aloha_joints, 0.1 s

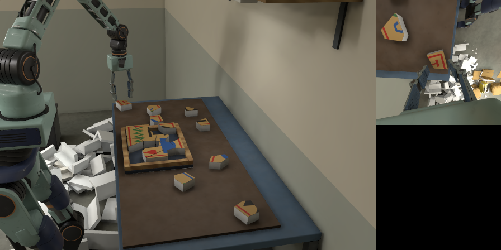R joints -65 43 -16 96 16 43 113, 348 420 75, 0 0 -100, -95 -32 0, 60. Torso joints 421. Base. Camera 320 -1148 683, 18 88 -44, 98 -20 1
[-1.126, 0.749, -0.277, 1.676, 0.274, 0.750, 1.964, 0.43, 0.421, 0.000, 0.000, 0.000]

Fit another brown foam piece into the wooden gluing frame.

[-1.120, 0.764, -0.270, 1.676, 0.279, 0.733, 1.957, 0.43, 0.421, 0.000, 0.000, 0.000]
